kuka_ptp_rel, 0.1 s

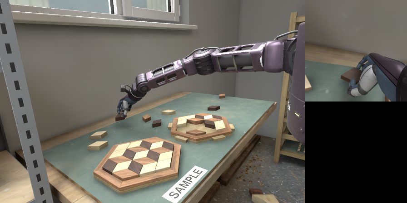R joints 87 36 -110 53 68 -36 86, 711 -291 61, 27 30 -91, 75 -66 1, 20, tips 14 16 91, 14 61 92, 5 36 57, -8 33 52, -18 33 47. Torso joints 590. Base. Camera 250 470 359, 35 -90 -26, -94 -35 -5

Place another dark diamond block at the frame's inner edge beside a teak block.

PTP_REL {A1 2.81, A2 4.83, A3 -1.94, A4 8.91, A5 -1.76, A6 -0.19, A7 -0.38}
GRIP(5.4)
SET_index({index_x 0.3, index_y -0.9, index_z 0.3})
SET_middle({middle_x 0.0, middle_y 1.1, middle_z -1.2})
SET_ring({ring_x 0.0, ring_y 0.9, ring_z -0.8})
